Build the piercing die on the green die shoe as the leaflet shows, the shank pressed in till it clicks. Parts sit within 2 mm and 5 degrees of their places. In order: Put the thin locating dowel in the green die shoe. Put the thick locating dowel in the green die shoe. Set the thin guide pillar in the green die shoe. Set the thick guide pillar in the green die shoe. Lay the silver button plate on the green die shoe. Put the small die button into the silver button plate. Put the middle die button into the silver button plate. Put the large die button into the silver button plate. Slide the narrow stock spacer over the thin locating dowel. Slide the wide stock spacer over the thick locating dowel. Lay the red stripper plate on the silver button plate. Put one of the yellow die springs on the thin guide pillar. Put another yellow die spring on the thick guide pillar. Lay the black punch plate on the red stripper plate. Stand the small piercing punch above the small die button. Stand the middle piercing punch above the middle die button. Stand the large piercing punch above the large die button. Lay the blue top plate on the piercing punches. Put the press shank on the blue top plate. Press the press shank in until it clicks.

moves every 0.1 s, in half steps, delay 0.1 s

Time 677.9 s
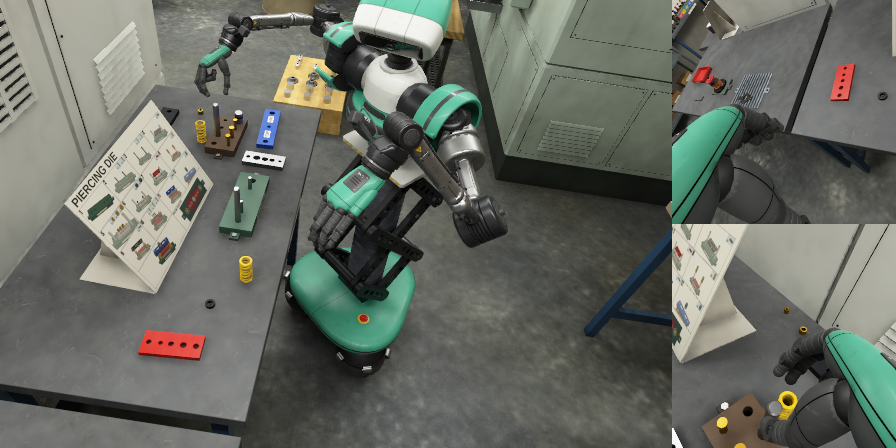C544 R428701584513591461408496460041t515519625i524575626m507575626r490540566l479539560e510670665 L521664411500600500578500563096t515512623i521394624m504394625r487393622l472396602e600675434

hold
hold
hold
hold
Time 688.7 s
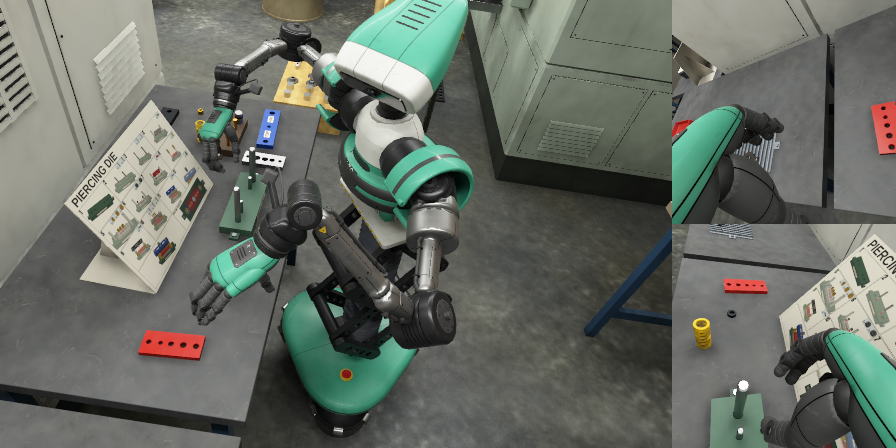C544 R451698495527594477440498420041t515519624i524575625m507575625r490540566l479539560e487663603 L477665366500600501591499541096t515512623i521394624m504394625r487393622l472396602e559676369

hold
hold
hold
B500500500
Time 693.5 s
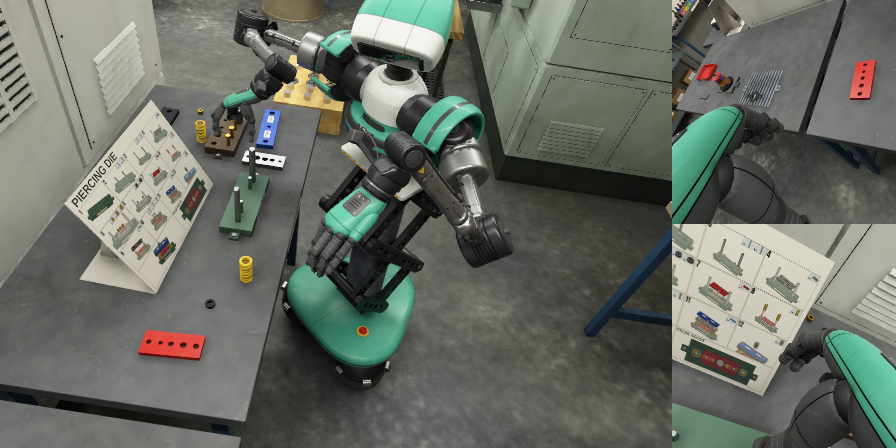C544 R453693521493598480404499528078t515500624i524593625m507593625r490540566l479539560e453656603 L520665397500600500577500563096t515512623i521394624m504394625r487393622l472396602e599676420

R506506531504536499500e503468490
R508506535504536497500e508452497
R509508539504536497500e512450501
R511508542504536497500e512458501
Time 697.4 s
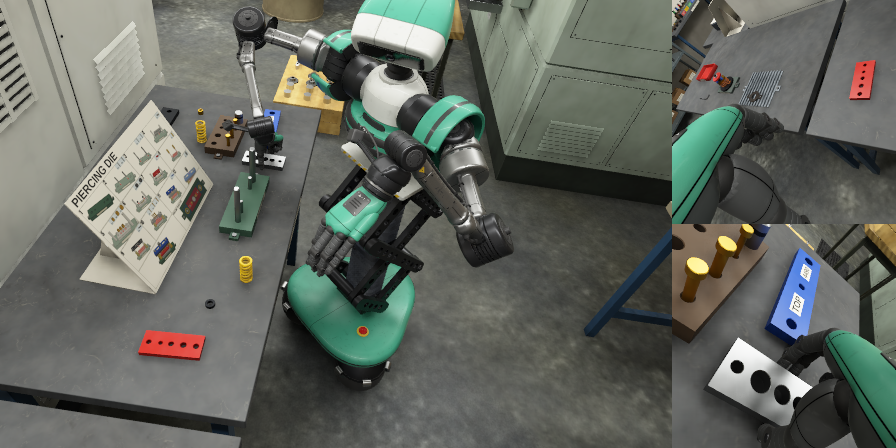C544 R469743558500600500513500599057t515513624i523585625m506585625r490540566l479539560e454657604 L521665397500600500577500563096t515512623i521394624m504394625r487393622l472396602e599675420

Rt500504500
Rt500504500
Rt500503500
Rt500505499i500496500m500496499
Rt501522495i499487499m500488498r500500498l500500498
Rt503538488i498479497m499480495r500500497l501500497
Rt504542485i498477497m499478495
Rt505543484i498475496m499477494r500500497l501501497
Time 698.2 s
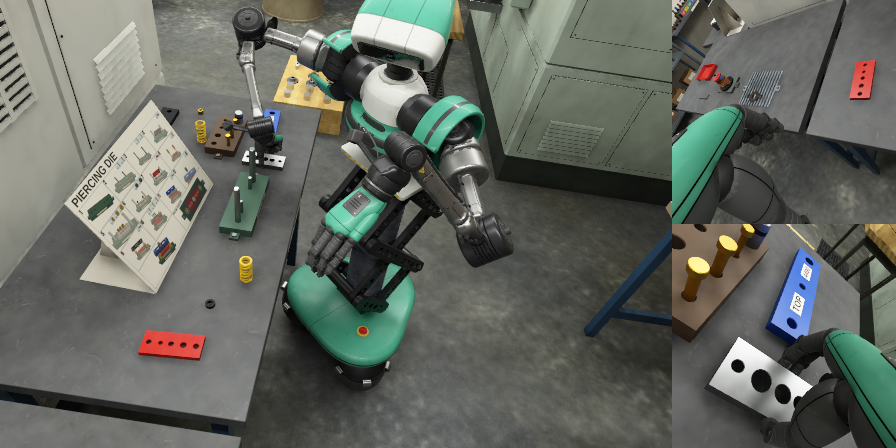C544 R469743558500600500513500599050t515519624i523583625m506584625r490540564l479539557e454657604 L520665397500600500577500563096t515512623i521394624m504394625r487393622l472396602e599675420

Rm500476494r500500497
Rl500500498
Rt505543483r500500497l500500498
hold
Rm499477494r500501497l500501498
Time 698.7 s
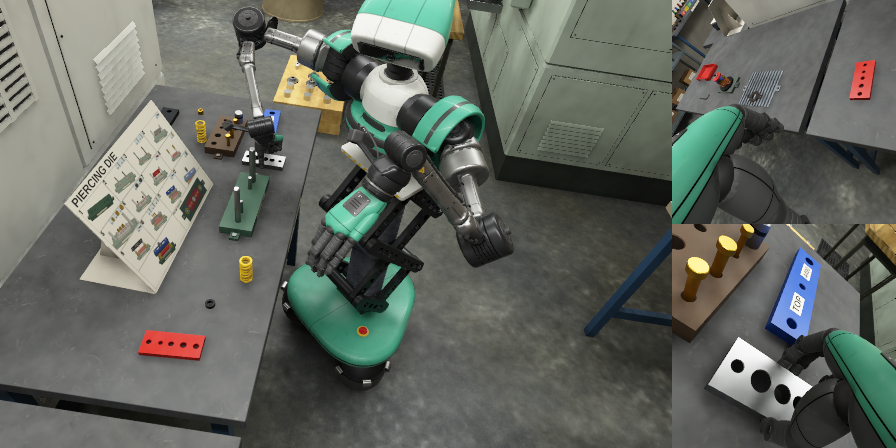C544 R469743558500600499513501599049t515519624i524583625m507583625r491540560l479540554e454657604 L521665397500600500577500563096t515512623i521394624m504394625r487393622l472396602e599675420

hold
R500496500
R500478500r499501498l500501498
R500454498500502500500
R500430486500512500500
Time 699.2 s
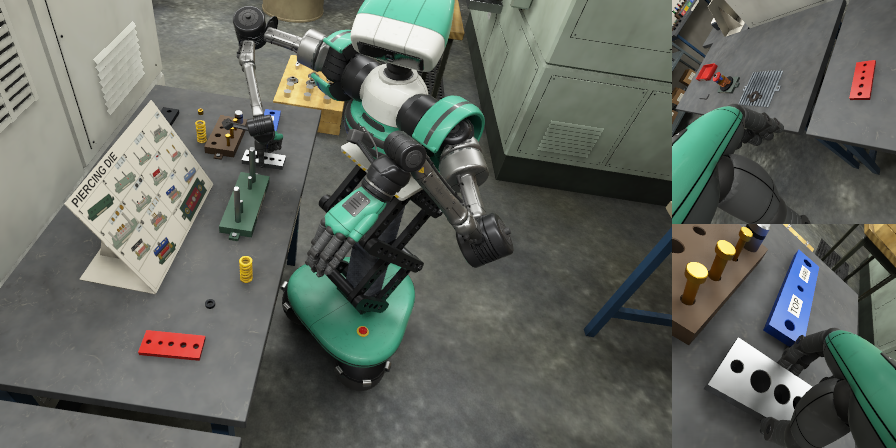C544 R469741558500600500513500599049t515519624i524583625m507583625r490541557l479541552e454657604 L520665397500600500577500563096t515512623i521394624m504394625r487393622l472396602e599675420

R499410476502522500500r500502499
R496406465502528500500
R495414461500532500500
R493418459500534500500
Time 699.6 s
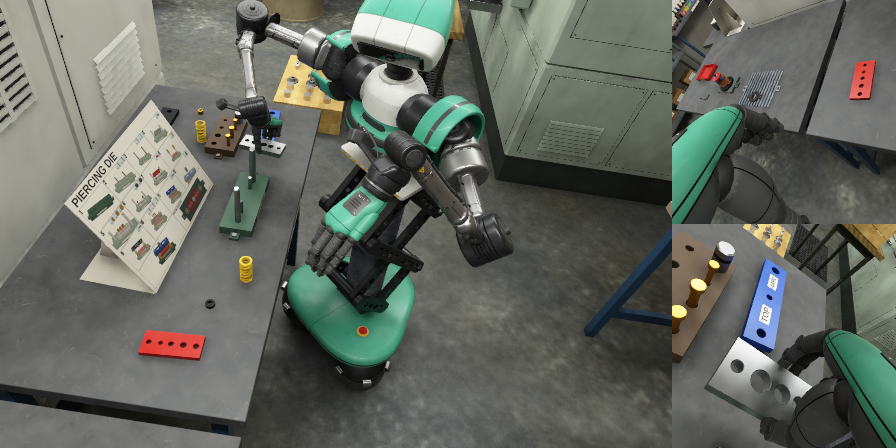C544 R468723553500600500529500596049t515519624i524583625m507583625r490543556l478541551e455653606 L520665397500600500577500563096t515512623i521394624m504394625r487393622l472396602e599675420

R493418459500536500500e501468478
R495420459500536500500e503464478
R495424459500536500500
R495428459500536500500
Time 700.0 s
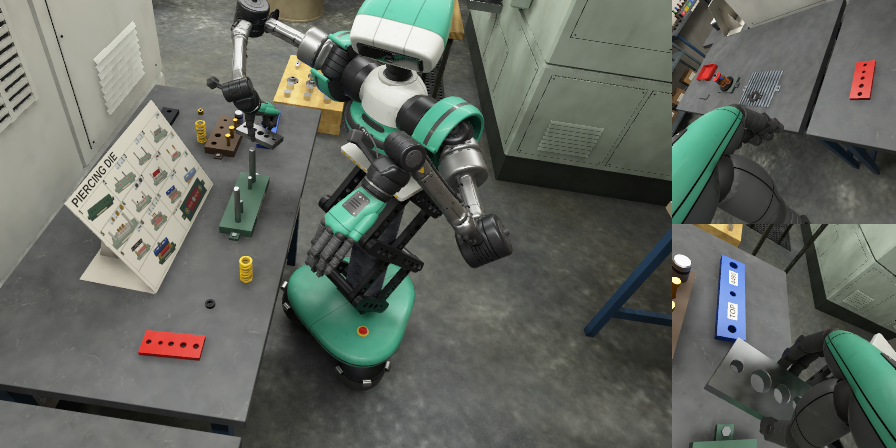C544 R466707544500600500554500584049t515519624i524583625m507583625r490543556l478541551e455646601 L520665397500600500577500563096t515512623i521394624m504394625r487393622l472396602e599676420

R495434459500536500500
R495444459500536500500
R495452459500534502500
R495460459500534502500
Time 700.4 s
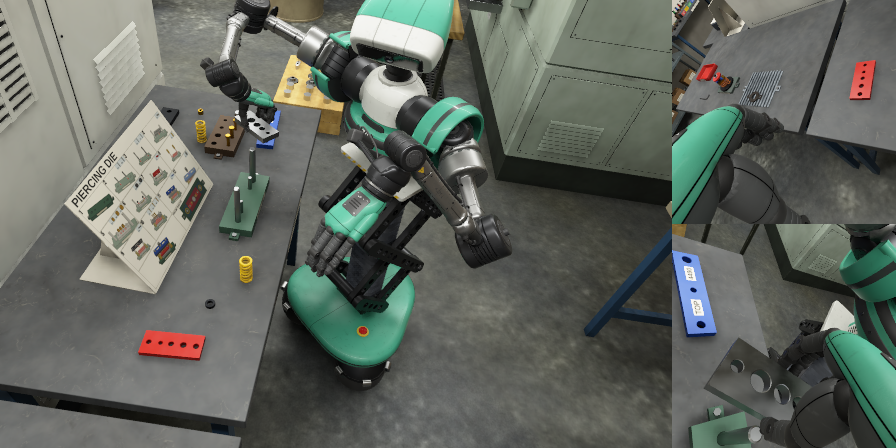C544 R465694535500600500575500567049t516518624i524583625m507583625r490543556l478541551e455641597 L520665397500600500577500563096t515512623i521394624m504394625r487393622l472396602e599676420

R495466459500536500500
R495474459500536500500
R495482459500536500500e502486484
R495488459500536500500
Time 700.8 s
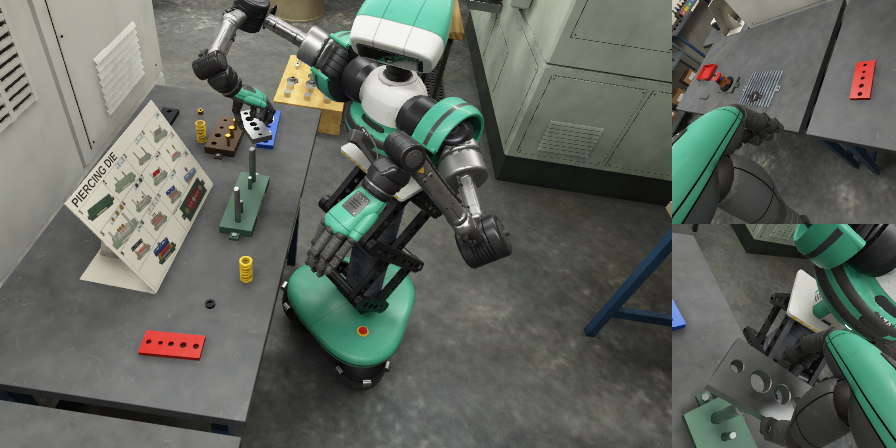C544 R463688526500600500589500545049t516518624i524583625m507583625r490543556l478541551e455639592 L520665397500600500577500563096t515512623i521394624m504394625r487393622l472396602e599676420

R495494459498536502500
R495502459498536502500
R495508459500534500500
R495516459500534500500
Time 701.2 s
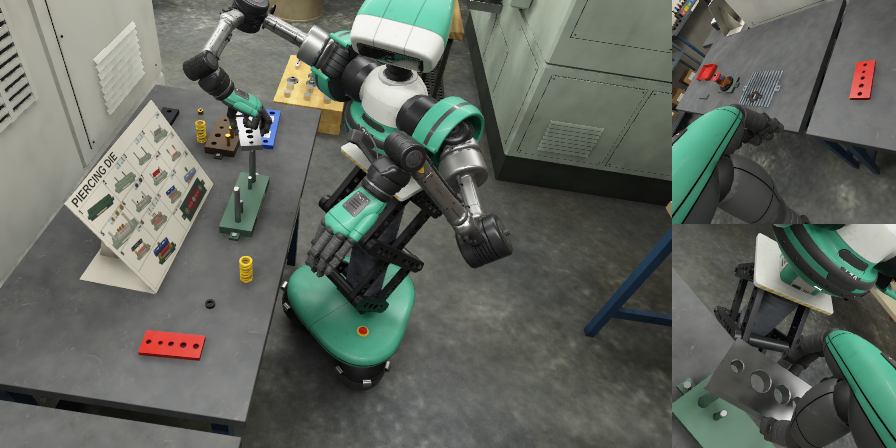C544 R462689517500600500598500519049t516518624i524583625m507583625r490543556l478541551e455637589 L520665397500600500577500563096t515512623i521394624m504394625r487393622l472396602e599676420

R497524461500536500500
R496542463498532500500
R498560469498528500500e494514487
R498574480500518500500
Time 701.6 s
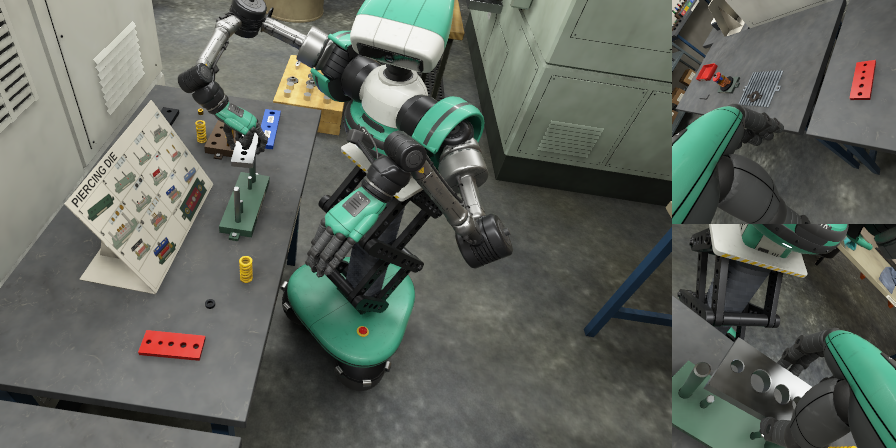C544 R460697508500600500600500494049t516518624i524583625m507583625r490543556l478541551e454639586 L520665397500600500577500563096t515512623i521394624m504394625r487393622l472396602e599676420

R501580492498508500500
R502580498498502502500
R502574500
R502558502
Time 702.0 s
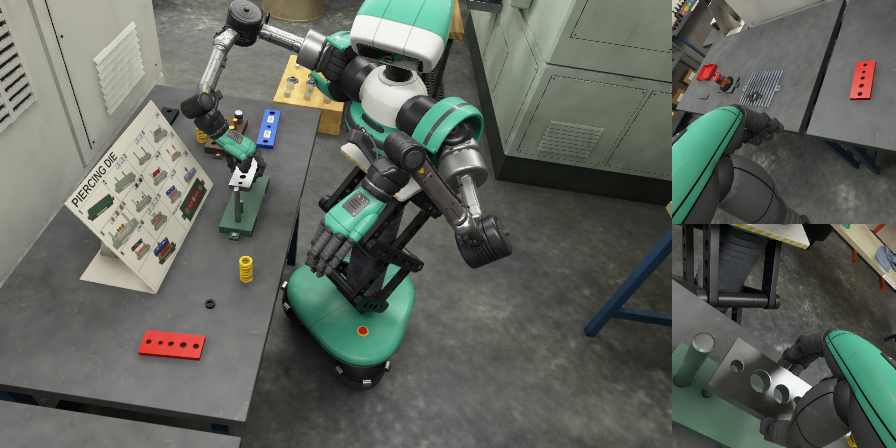C544 R460715506500600500599500488049t516518624i524583625m507583625r490543556l478541551e452645583 L520665397500600500577500563096t515512623i521394624m504394625r487393622l472396602e599676420

R502536502
R500514500
hold
hold
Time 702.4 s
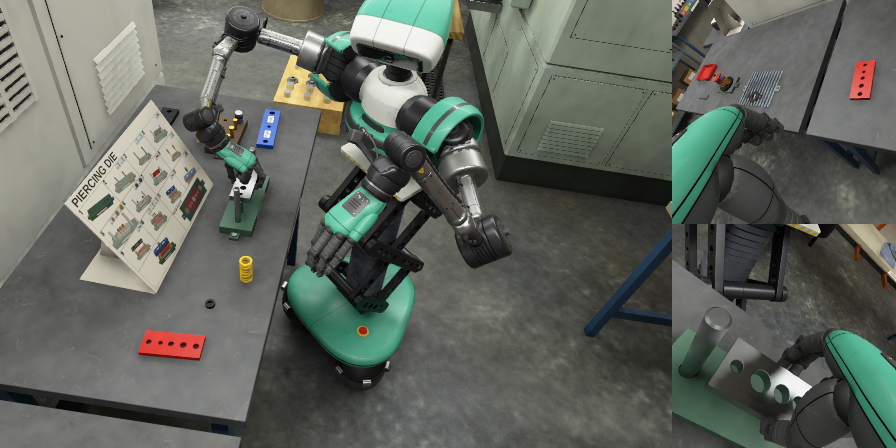C544 R460723506500600500599500488049t516518624i524583625m507583625r490543556l478541551e451649582 L520665397500600500577500563096t515512623i521394624m504394625r487393622l472396602e599676420

Rt503544483
hold
hold
R502492500
R504492500
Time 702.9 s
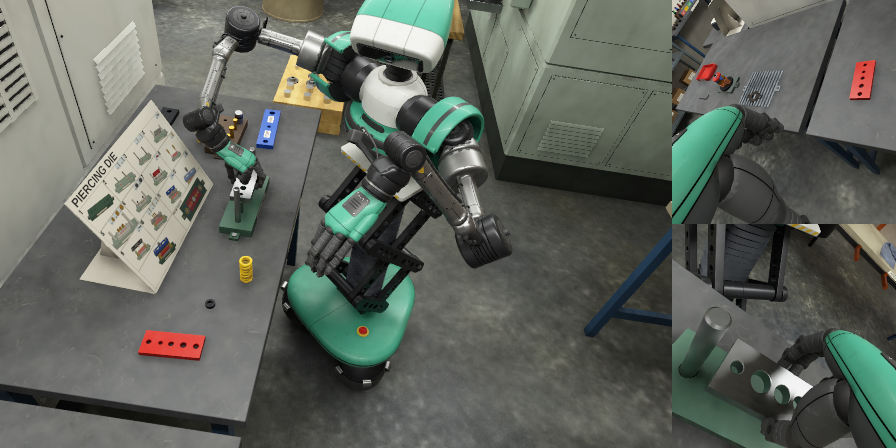C544 R460723506500600500599500488049t514519624i524583625m507583625r490543556l478541551e451649582 L520665397500600500577500563096t515512623i521394624m504394625r487393622l472396602e599676420

hold
hold
hold
R500496502500502500500
R500500504
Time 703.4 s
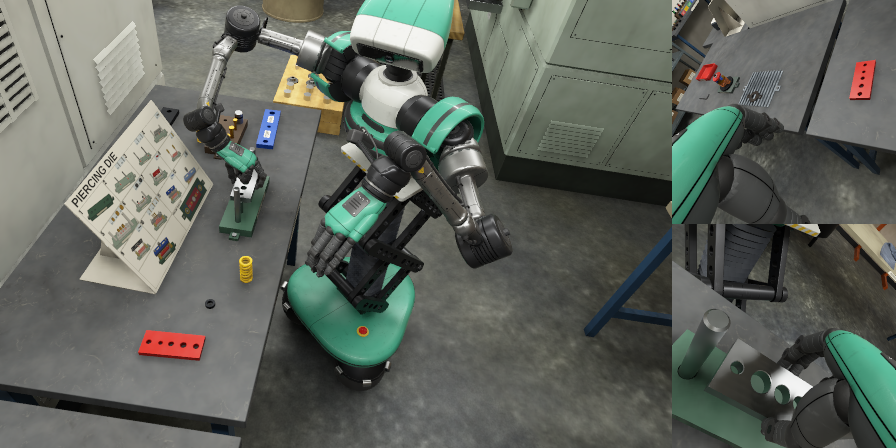C544 R460723506500600500599500488049t514519624i524583625m507583625r490543556l478541551e451648582 L520665397500600500577500563096t515512623i521394624m504394625r487393622l472396602e599676420

R500506504500502500500
R500510502
R500508500
R500506500
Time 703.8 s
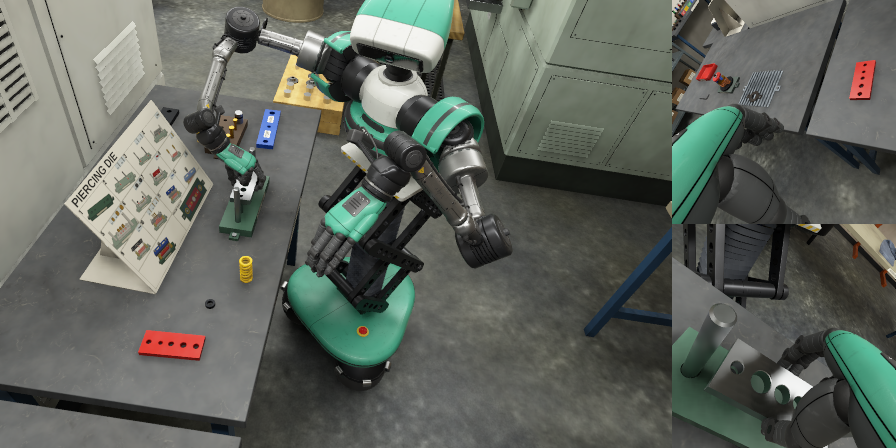C544 R460726507500600500599500487049t514519624i524583625m507583625r490543556l478541551e451649582 L520665397500600500577500563096t515512623i521394624m504394625r487393622l472396602e599676420

R502504500
R502504500t506544483m499477494
hold
hold
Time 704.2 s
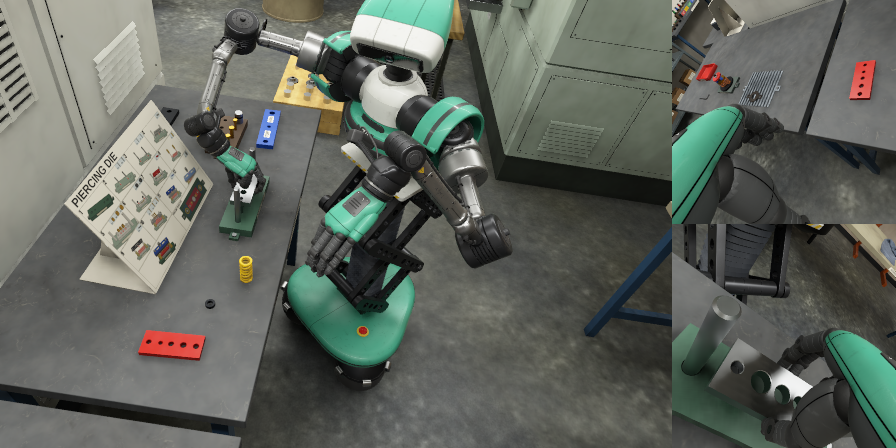C544 R460728507500600500599500487049t514519624i524583625m507583625r490543556l478541551e450650582 L520665397500600500577500563096t515512623i521394624m504394625r487393622l472396602e599676420

hold
R502496502498500500500
R502496502496500500500
R502500500
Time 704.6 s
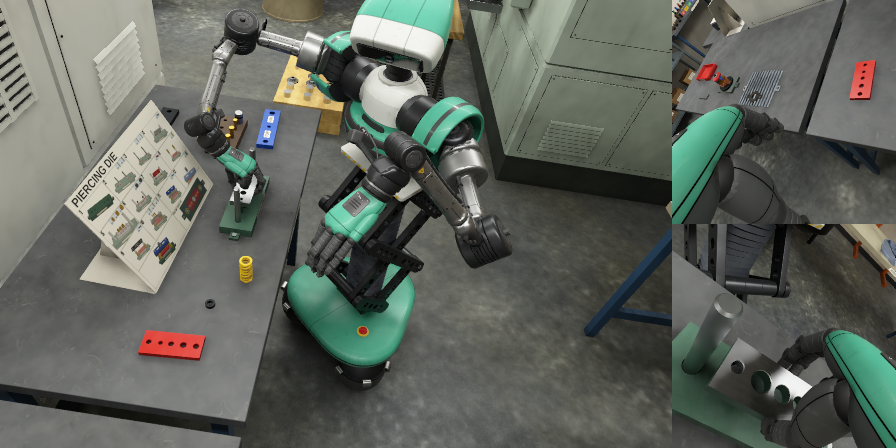C544 R460728507500600499599500487049t515518624i524583625m506583625r490543556l478541551e450651582 L520665397500600500577500563096t515512623i521394624m504394625r487393622l472396602e599676420

R500502500
R500506500e499496492
R500508500
R500512500
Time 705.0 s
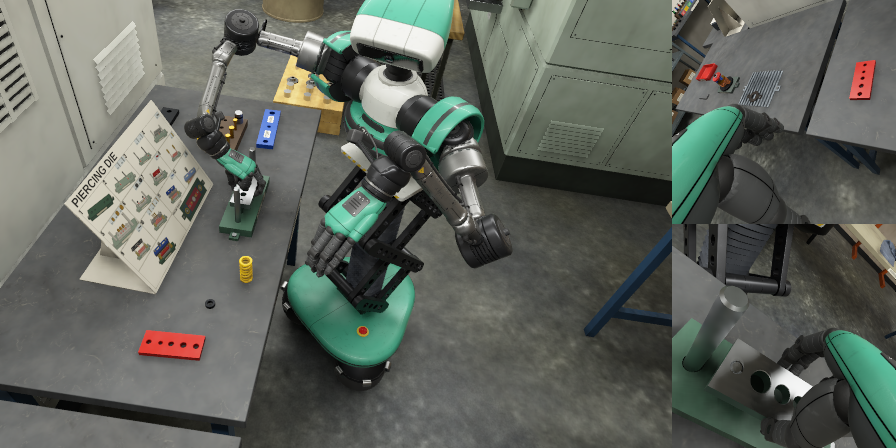C544 R460730507500600498599500487049t515519624i524583625m507583625r490543556l478541551e450651581 L520665397500600500577500563096t515512623i521394624m504394625r487393622l472396602e599676420

R500516500
R500518500
R500518500
R500514500
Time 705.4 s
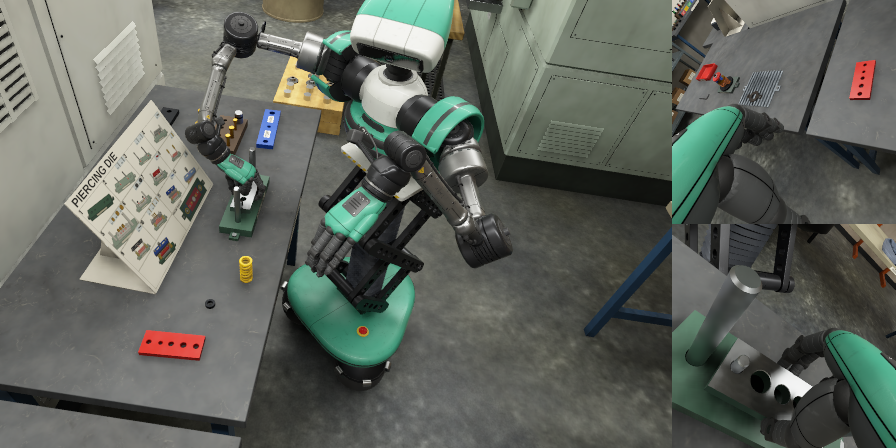C544 R460735507500600498599500487049t515519624i524583625m507583625r490543556l478541551e450652581 L520665397500600500577500563096t515512623i521394624m504394625r487393622l472396602e599676420

R500508500
R500504500
R500502500
hold
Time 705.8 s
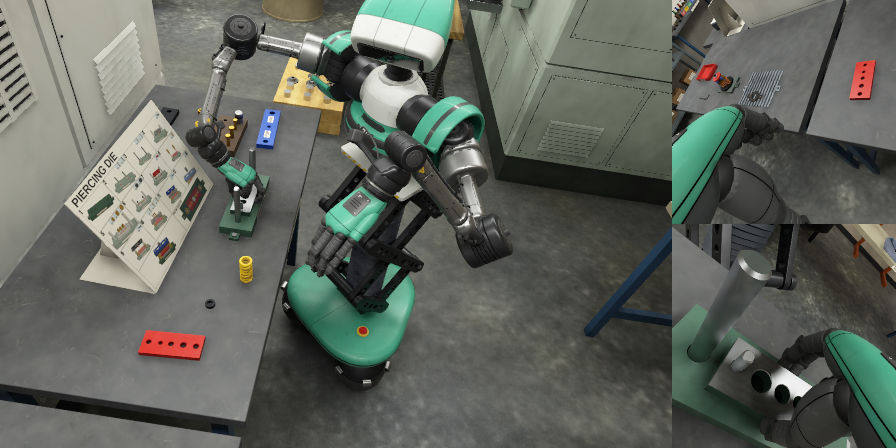C544 R460737507500600498599500487049t515519624i524583625m507583625r490543556l478541551e450654580 L521665397500600500577500563096t515512623i521394624m504394625r487393622l472396602e599676420

R500502500500502500500
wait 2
R500504500500500500500t502524495i499488499m499488498
Rt501500500i500500501m500499500
R500502500t500499500i500501500m500501500
Rt500499500i500502500m500502500
R500500500t500499500i500502500m500502500
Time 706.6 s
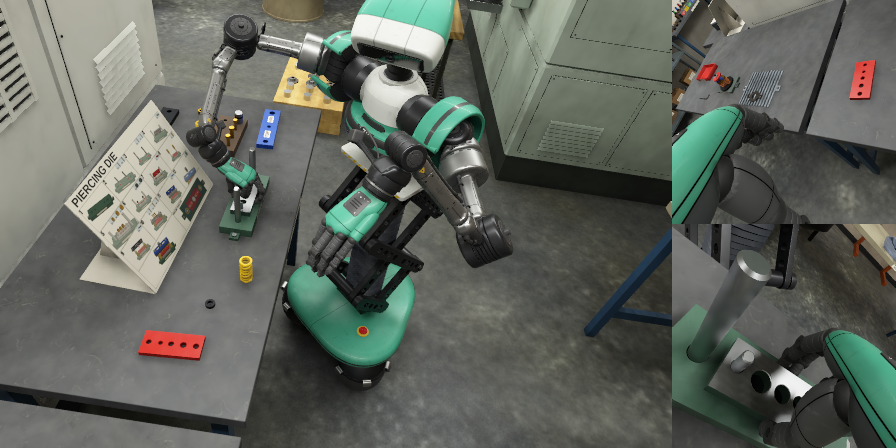C544 R460737506499600498599500487054t515516625i524584626m507585625r490543556l478541551e450654580 L521665397500600500577500563096t515512623i521394624m504394625r487393622l472396602e599676420

R500496502t500498500i500502500m500502500
R498482502500496500500t500489499i500507500m500508500r500498504l500500502
R496468503500490500500t500488500i500507500m500509500l500499503
R489462505500480500500t500491500i500505500m500506500r500498507l501498506
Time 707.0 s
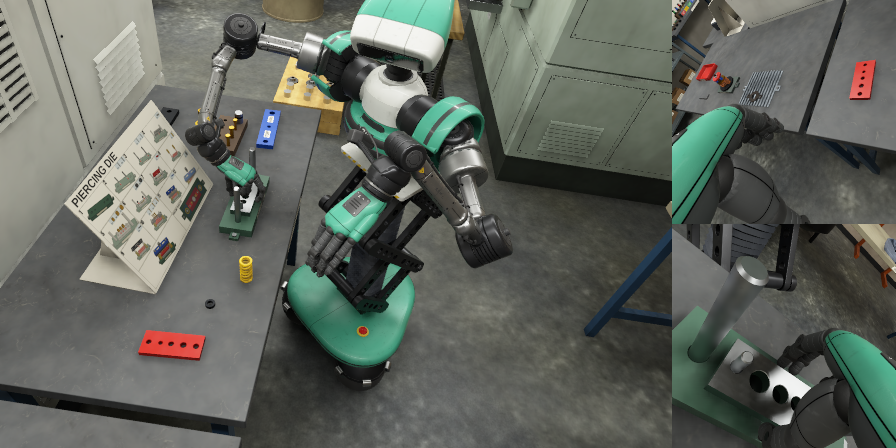C544 R459735507499600498599500489064t515510624i524589626m507590625r490542557l478541552e450653580 L520665397500600500577500563096t515512623i521394624m504394625r487393622l472396602e599676420

R481464508500470500500t500497500i500499500m499500500l500499504
R477468509500464498500i500497500m500497500r500500504
R477472509500464498500t500501500i500496500m500496500r500500502l500500502
R479474509502464500500m500496500r500500502
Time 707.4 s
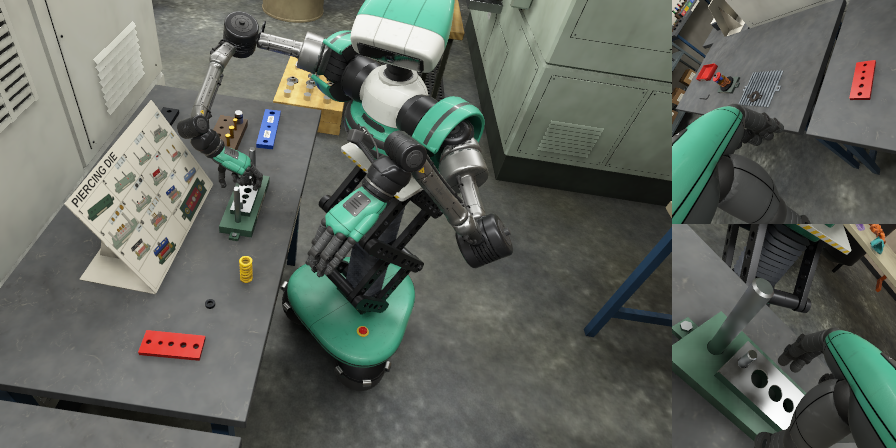C544 R455727508501600498599500511071t515505624i524590626m506592625r490541563l478540556e450651578 L520665397500600500577500563096t515512623i521394624m504394625r487393622l472396602e599676420

R478474511502464500500r500500502
R476476511502464500500l500500502
R476476511500464500500
R476476513500464500500e504488480
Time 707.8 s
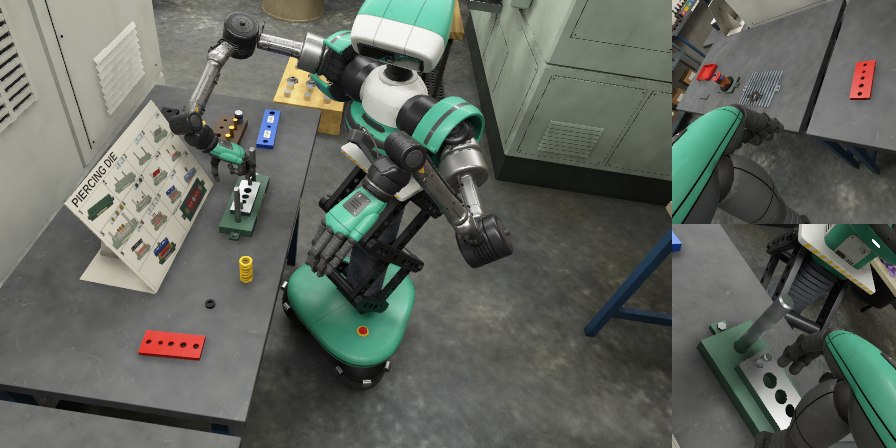C544 R450722511501600499593499537068t515505624i524588626m506589625r490541565l478540559e451650574 L521665397500600500577500563096t515512623i521394624m504394625r487393622l472396602e599676420

R476478517502464500500e504488486
R473478521502464500500l501499500e505486493
R473478523500464500500
R473480527500464500500
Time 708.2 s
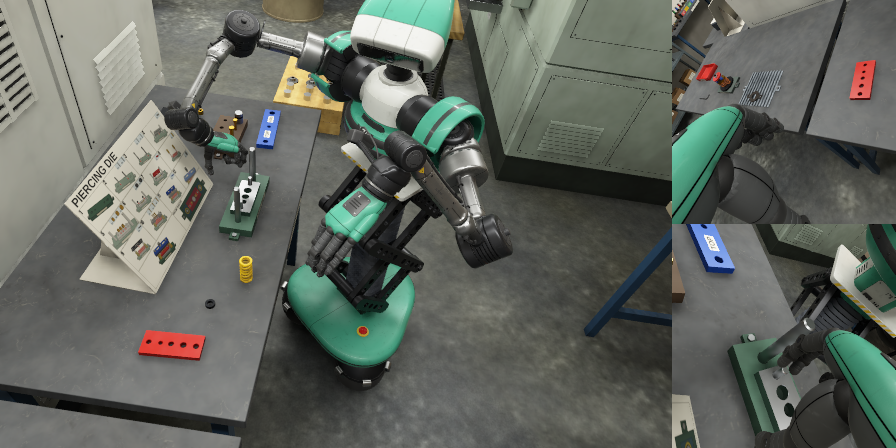C544 R445717515502600499579499561068t515505624i524588626m506589625r490541566l479539559e451647571 L520665397500600500577500563096t515512623i521394624m504394625r487393622l472396602e599676420

R472480531502464500500
R470480533502464500500
R470480535502464500500
R469480539502466500500
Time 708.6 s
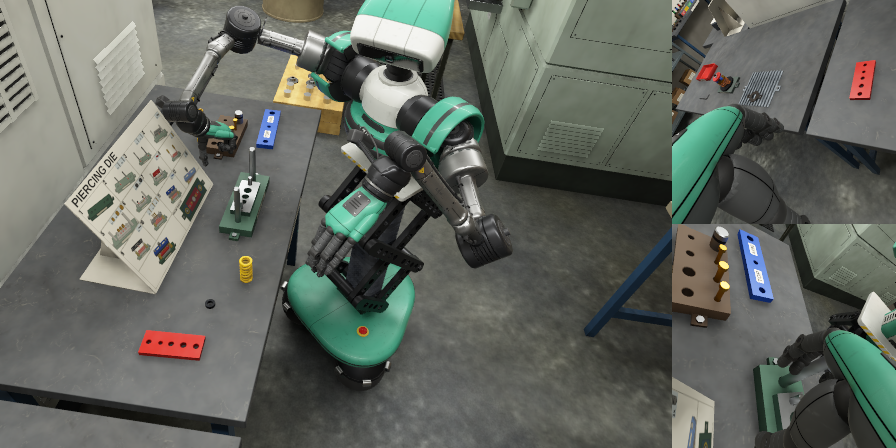C544 R439713522502600500560499580068t515505624i524588626m506589625r490541566l479539559e452645573 L520665397500600500577500563096t515512623i521394624m504394625r487393622l472396602e599676420

R469480541500466500500
R467482542500464500500
R466482544502464500500
R466482548502464500500
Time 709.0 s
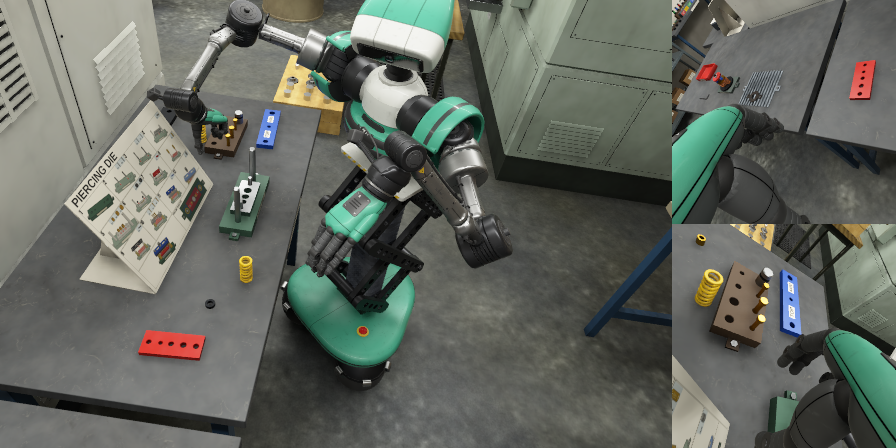C544 R432709531502600501537498593068t515505624i524588626m506589625r490541566l479539559e452643579 L520665397500600500577500563096t515512623i521394624m504394625r487393622l472396602e599676420

R466480548502464500500e507486541
R464482550502464500500e509486543
R466484546500466500500e507494541
R480492530500480500500e505498527
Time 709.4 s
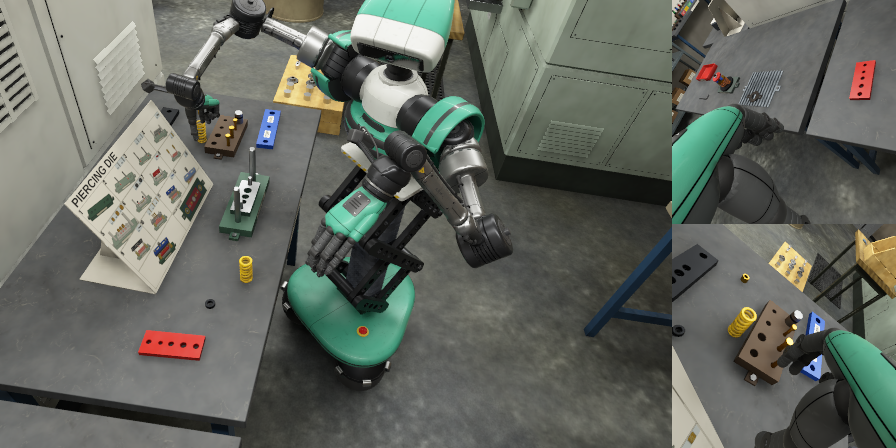C544 R424705542502600502510498599068t515505624i524588626m506589625r490541566l479539559e453641588 L520665397500600500577500563096t515512623i521394624m504394625r487393622l472396602e599676420

hold
hold
hold
hold
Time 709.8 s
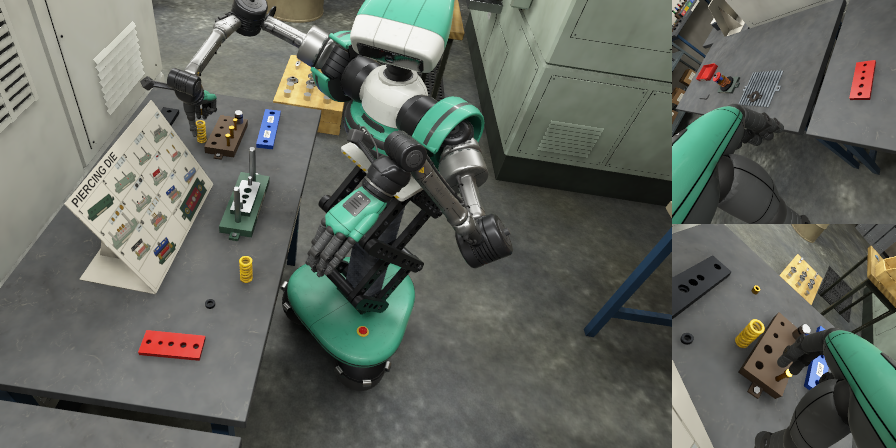C544 R423704544501600502505498600068t515505624i524588626m506589625r490541566l479539559e454641592 L520665397500600500577500563096t515512623i521394624m504394625r487393622l472396602e599676420

hold
R498500502
hold
hold
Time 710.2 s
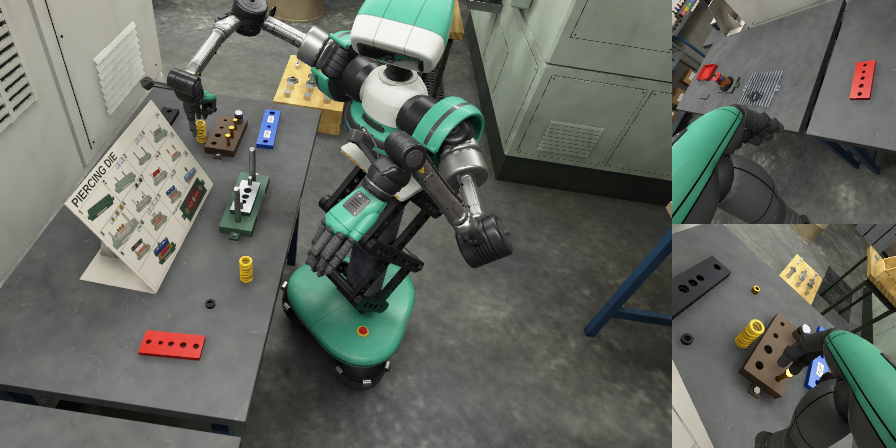C544 R422704544501600502505498600068t515505624i524588626m506589625r490541566l479539559e454641592 L520665397500600500577500563096t515512623i521394624m504394625r487393622l472396602e599676420

hold
R484494516500484500500
R468488532500470500500
R461488538500464502500
R460490533500464502500
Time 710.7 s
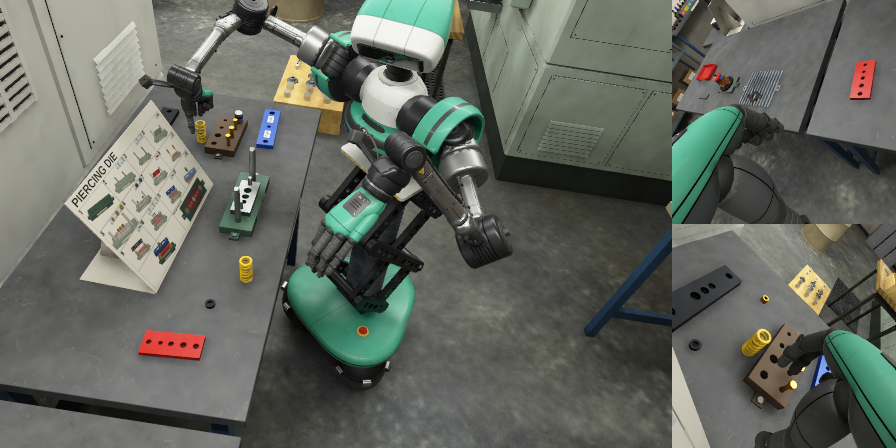C544 R419703547501600502494498600068t515505624i524588626m506589625r490541566l479539559e455641595 L520665397500600500577500563096t515512623i521394624m504394625r487393622l472396602e599676420

R458490527502464500500
R459490521502464500500
R458494515500464502500
R456496511500464502500
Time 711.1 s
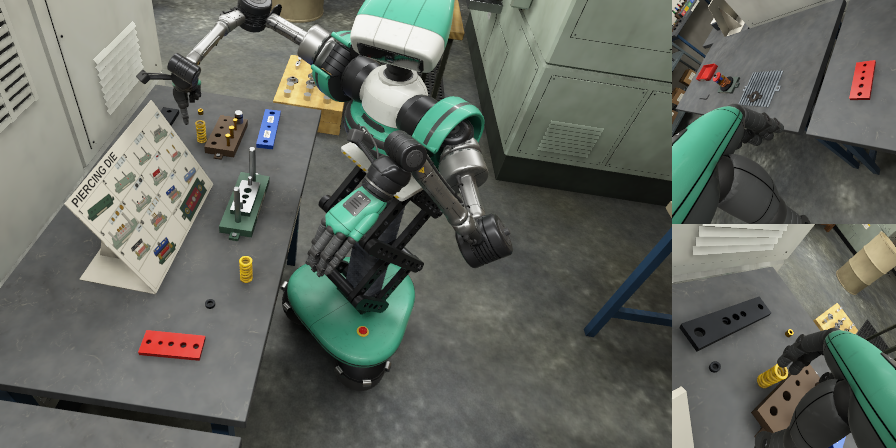C544 R410701554500600503467497594068t515505624i524588626m506589625r490541566l479539559e457642602 L520665397500600500577500563096t515512623i521394624m504394625r487393622l472396602e599676420

R455496507500464502500
R455498503500464502500
R454498498500464502500
R454500494500464500500e499518510
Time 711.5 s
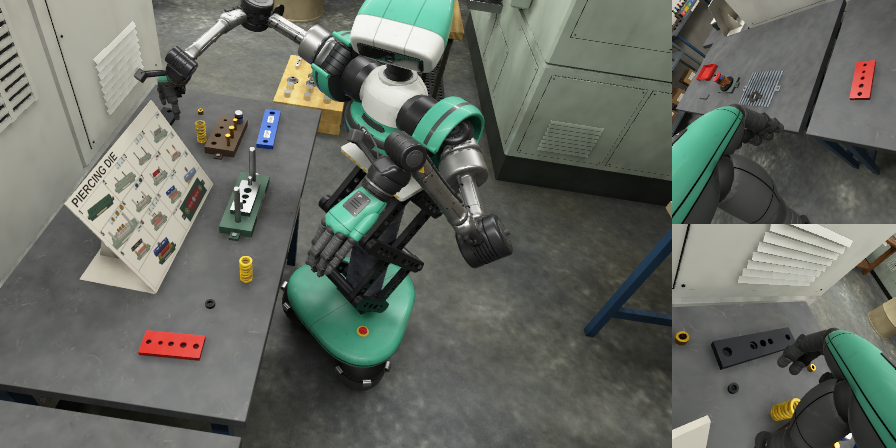C544 R400700555499600503443497582068t515505624i524588626m506589625r490541566l479539559e458644606 L520665397500600500577500563096t515512623i521394624m504394625r487393622l472396602e599676420

R453502488500464500500e495528507
R452504484500464502500
R450504480500464502500
R451506474500464502500e495512493
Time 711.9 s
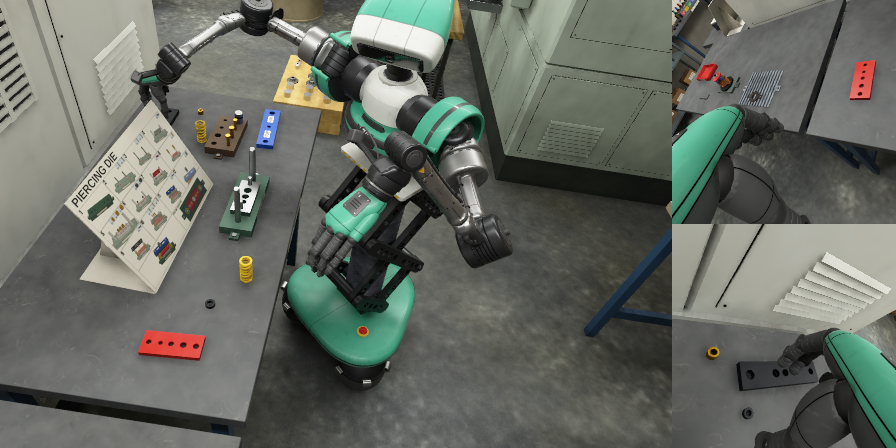C544 R390701553498600503423496564068t515505624i524588626m506589625r490541566l479539559e457648608 L520665397500600500577500563096t515512623i521394624m504394625r487393622l472396602e599676420

R449508470498464502500
R449510470498464502500
R448510467498464502500
R448514467498464502500
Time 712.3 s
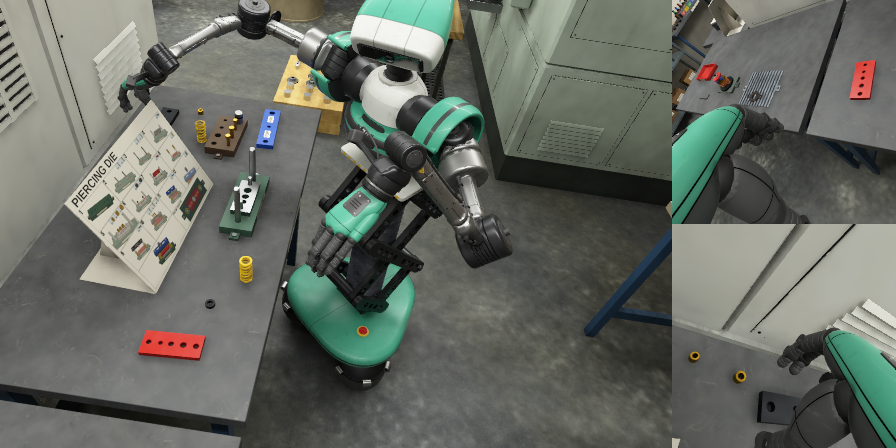C544 R379702548497600502409496541068t515505624i524588626m506589625r490541566l479539559e455649605 L520665397500600500577500563096t515512623i521394624m504394625r487393622l472396602e599676420

R450518468498464502500
R450522466498464502500
R450530466498464502500
R450540466498464502500
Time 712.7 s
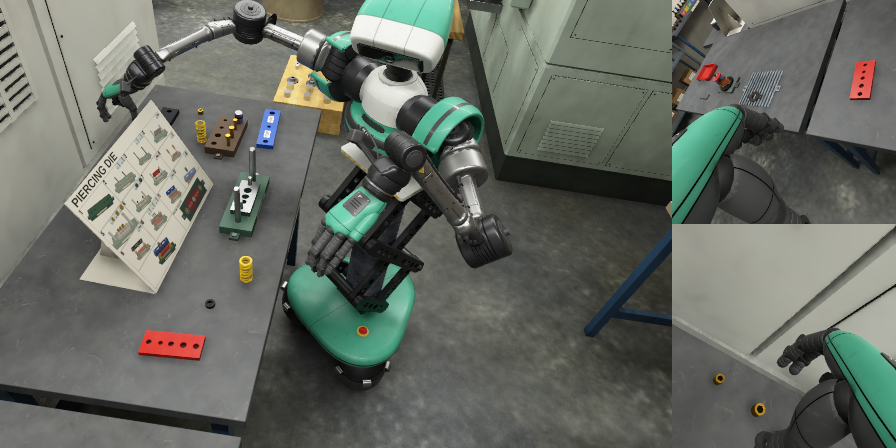C544 R367706541496600501401496515068t515505624i524588626m506589625r490541566l479539559e453651599 L520665397500600500577500563096t515512623i521394624m504394625r487393622l472396602e599676420

R452560468498466502500
R457578473498470502500
R472588480498482502500
R489588491498492500500
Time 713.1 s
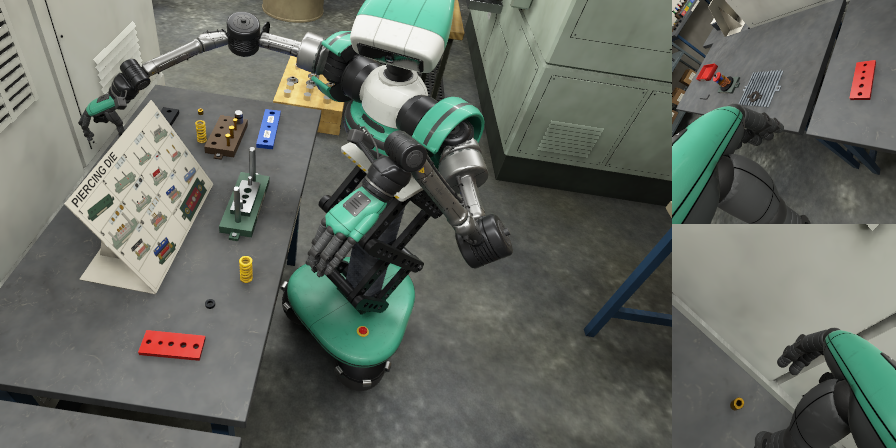C544 R357718535495600500401495489068t515505624i524588626m506589625r490541566l479539559e450657590 L520665397500600500577500563096t515512623i521394624m504394625r487393622l472396602e599676420

R499570496
R500546498
R500522500
hold
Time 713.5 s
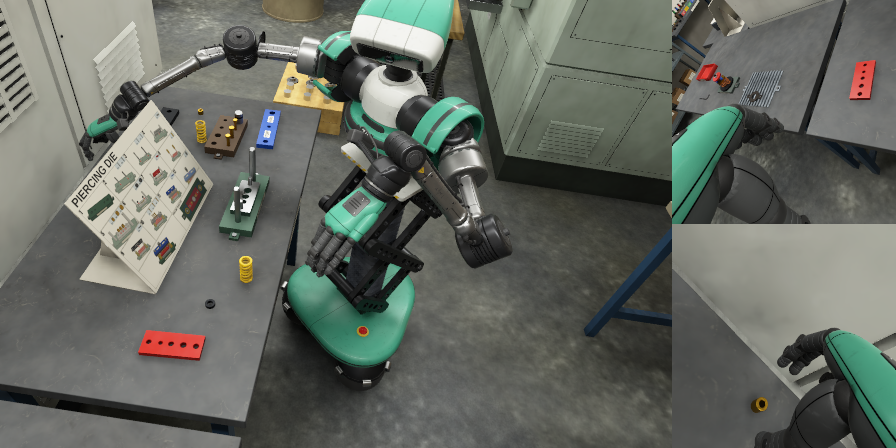C544 R355733534495600500401495486068t515505624i524588626m506589625r490541566l479539559e449664585 L520665397500600500577500563096t515512623i521394624m504394625r487393622l472396602e599676420

hold
R504516500t500503500i500499500m500497500
R504532500t500505500i500496500m500495500
R504538500m500495500
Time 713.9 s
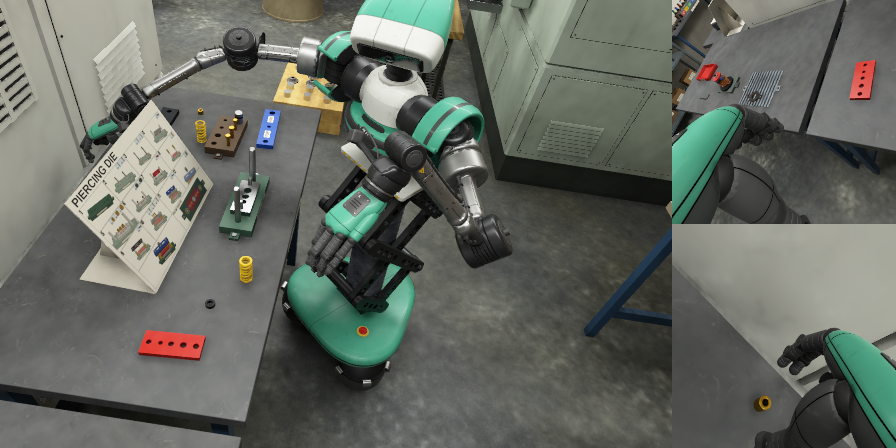C544 R355735534495600499401495486067t515506624i524588626m506588625r490541566l479539559e449665585 L521665397500600500577500563096t515512623i521394624m504394625r487393622l472396602e599676420

R500532500t500505500i500496500m500495500
R500520500t500504500i500496500m500495500
Rt500504500i500496500m500495500
Rt500504500i500495500m500495500
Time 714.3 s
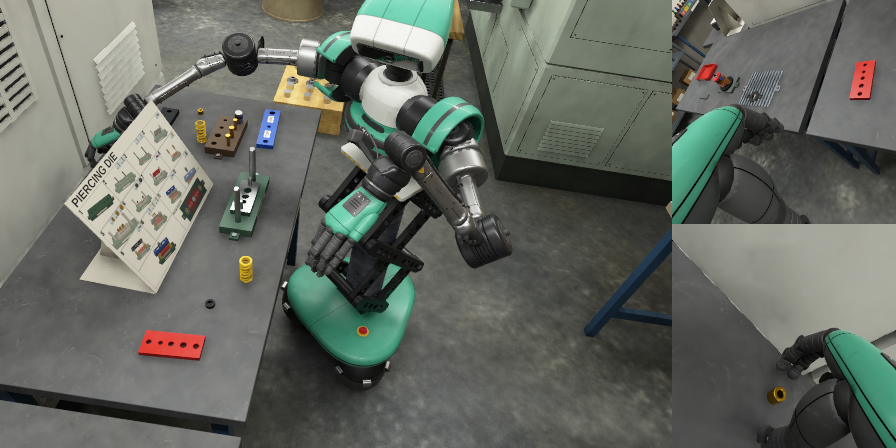C544 R356742534495600499401495486056t515511624i524583626m506582625r490541566l479539559e449668583 L520665397500600500577500563096t515512623i521394624m504394625r487393622l472396602e599676420

Rt500504500i500495500m500495500
Rt500504500i500495500m500495500
Rt500504500i500494500m500495500
Rt500504500i500494500m500495500
